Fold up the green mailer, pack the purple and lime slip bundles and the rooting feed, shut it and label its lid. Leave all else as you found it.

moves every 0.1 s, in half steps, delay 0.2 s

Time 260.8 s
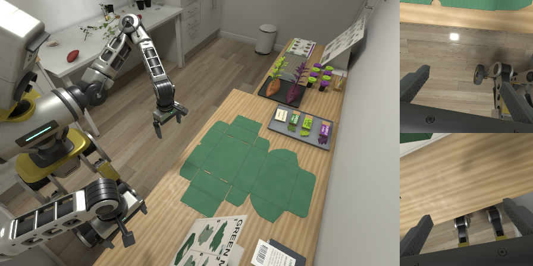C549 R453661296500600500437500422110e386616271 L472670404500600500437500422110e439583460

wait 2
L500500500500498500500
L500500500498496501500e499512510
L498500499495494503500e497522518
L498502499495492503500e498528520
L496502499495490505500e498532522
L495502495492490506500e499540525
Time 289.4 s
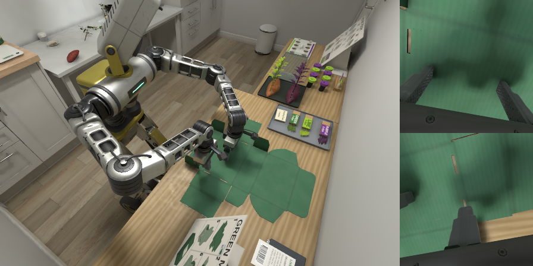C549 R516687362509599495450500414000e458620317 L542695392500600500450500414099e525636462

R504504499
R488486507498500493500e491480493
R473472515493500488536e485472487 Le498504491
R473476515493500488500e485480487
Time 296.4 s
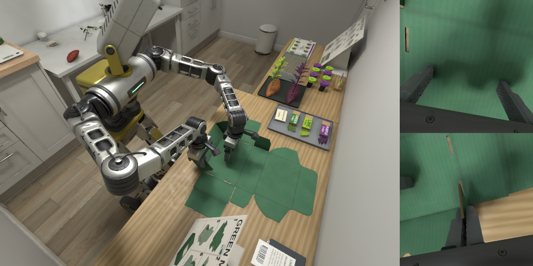C549 R512683364512599494451500413003e457617316 L543695391501600499451500413099e525635461

R521532491501504502500
hold
hold
hold
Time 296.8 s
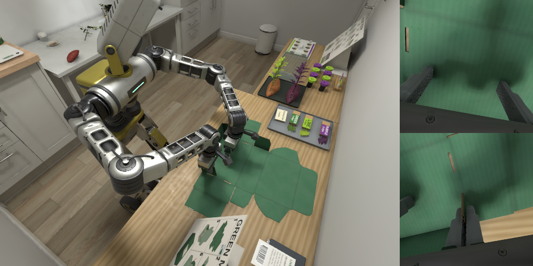C549 R518687361507600497450501413003e459619318 L543695391501600499451500413099e525635461

R504522499504500514500
R507526498511500526500
R507526498514502531500
R506524500513502529500
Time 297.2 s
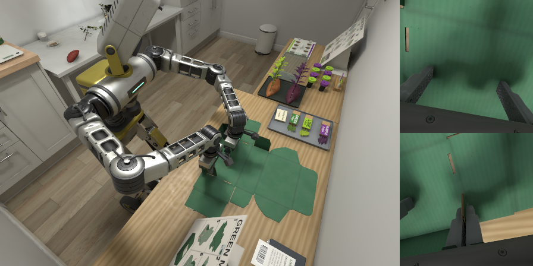C549 R519688360498600501450500413002e461621320 L543695391501600499451500413099e525635461

R504518501508500517500
R499512504501500504500
R495500505491500487500
R490490507484500475500
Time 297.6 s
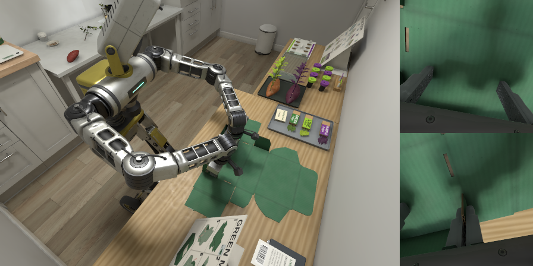C549 R519690360485599508450500413002e464624323 L543695391501600499451500413099e525635461

R483482510485502473500
R476478512486502475534
R473480513488500478500e480468484
R478478512488500482500e488470492
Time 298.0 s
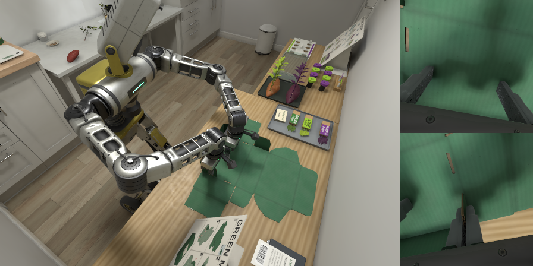C549 R517686361505600498450501414003e458619317 L543695391501600499450500413099e525635461

R488450505494500492500
R500418494500498500500
R517424461501498504500
R532454430502498507494
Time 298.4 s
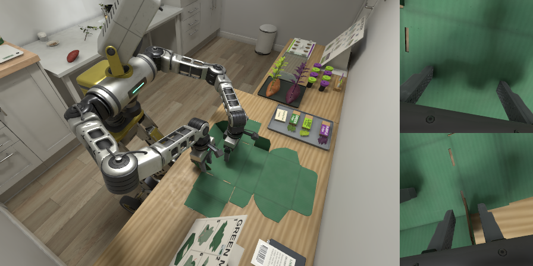C549 R513674362517598492450501413036e455611315 L543695391501600499450500413099e525636461

R541488414
R549514408501498504494
R556532412501498504500
R562542420501498502494
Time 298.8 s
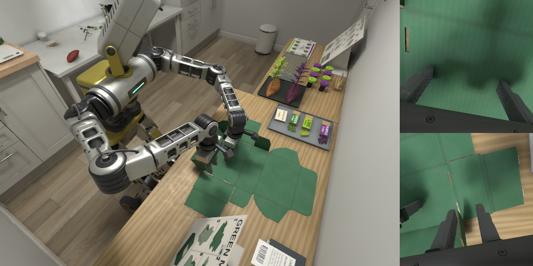C549 R522669345513599493452500413024e452611313 L543695391501600499450500413099e525636461

R566548427501498502500
R565556433501498502494
R547576451501498502500
R529588473499498502496
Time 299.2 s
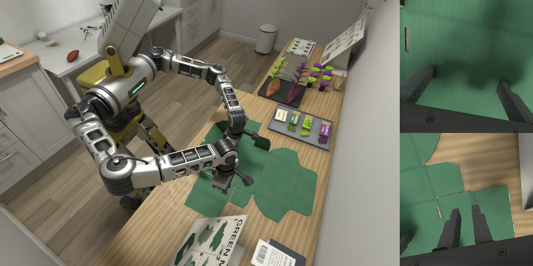C549 R535679329510599495453501412012e459618318 L543695391501600499450500413099e525636461

R513560489
R507522498500498500497
hold
hold
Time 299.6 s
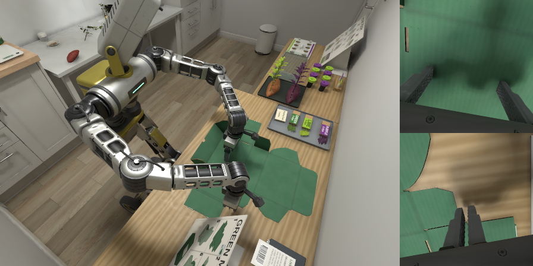C549 R539691325509599495454500411000e463625322 L543695391501600499450500413099e525636461

hold
hold
R500504500
hold
hold
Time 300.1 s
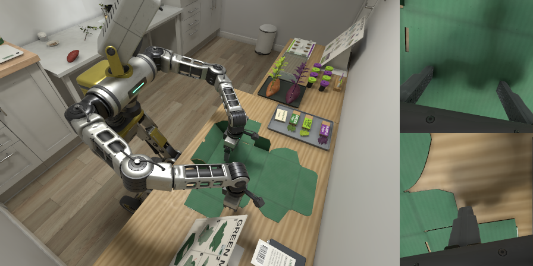C549 R539691325509599496454500411000e463625322 L543695391501600499450500413099e525636461

hold
R500512500
R498524501500502500500
R498528499
R502524501
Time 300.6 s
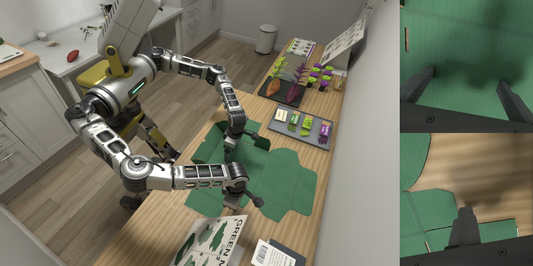C549 R538693325509599495454500411000e463626322 L543695391501600499450500413099e525636461

R507516510
R511506520
R511498520
R509486513
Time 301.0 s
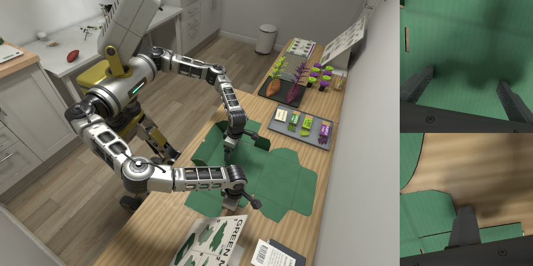C549 R539696326509599495453500412000e464627323 L543695391501600499450500413099e525636461

R510466517
R516450525
R522446540
R529450552 L496526505
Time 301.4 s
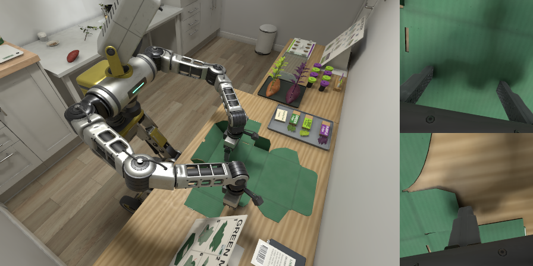C549 R539691328509599494453499412000e465624324 L543695391501600499450500413099e525636461

R535464566
R539482574
R539502569510498494500
R536518562517498490500
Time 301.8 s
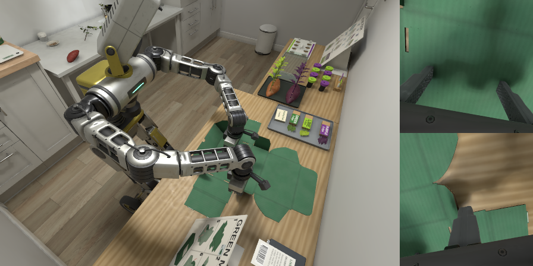C549 R546680341509599495454500411000e471620332 L543695391501600499450500413099e525636461

R528542548524498488500
R523556538527498487500
R515560521517498490500
R509554513
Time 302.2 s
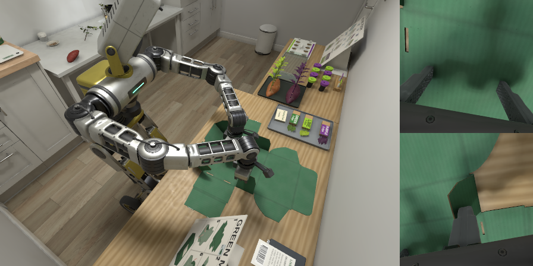C549 R552688352517598511455518412000e472627334 L543695391501600499450500413099e525636461

R505534505
R501508498
R498480491495500503500
R499450483491502504500
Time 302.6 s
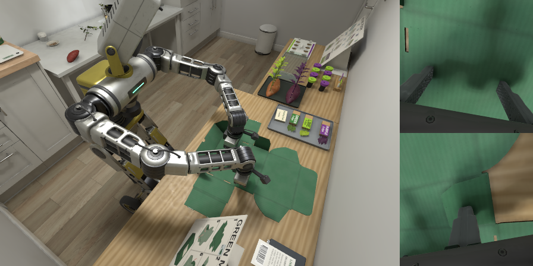C549 R553694354519597514457521412000e472631335 L543695391501600499450500413099e525636461

R504430478489502503500
R507430475488502505536
R504440466490502506500
R498458456491500504500
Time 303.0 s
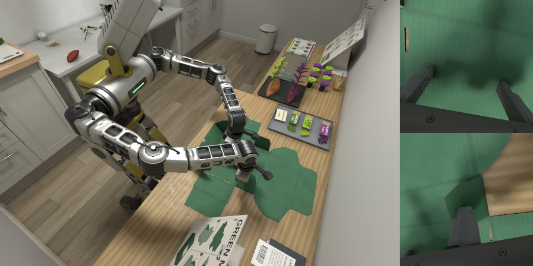C549 R553680349517598506455513412000e473623336 L543695391501600499450500413099e525636461

R500504463489500503500
R505548474489502503500
R512572489490502506500
R512570493491502504500
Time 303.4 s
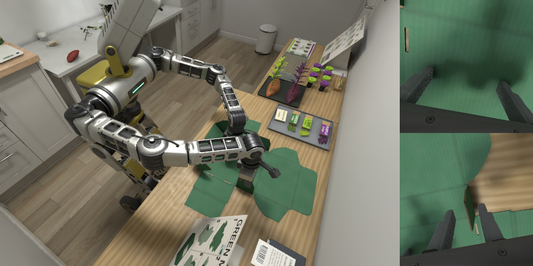C549 R553678342515599499454506411036e474622338 L543695391501600499450500413099e525636461

R509544498
R503516497498500501500
R502502499
hold
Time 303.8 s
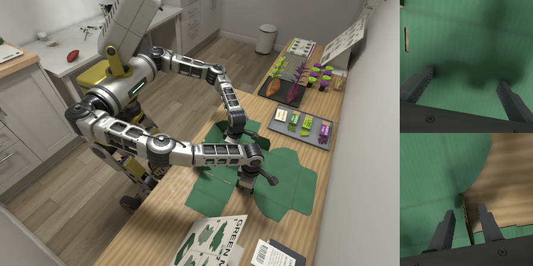C549 R555689341513599494453501412036e477627344 L543695391501600499450500413099e525636461

hold
R502502501500500500494
hold
R502502499500500500494
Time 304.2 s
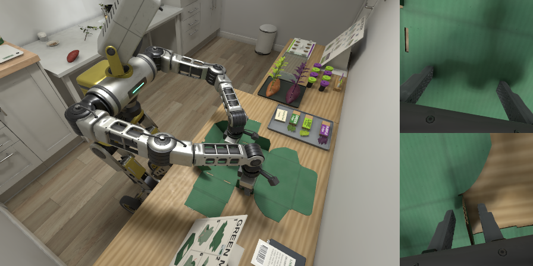C549 R555689341512599494453500412030e477627344 L543695391501600499450500413099e525636461

hold
R502502499500500500494
hold
R500504500500500500494
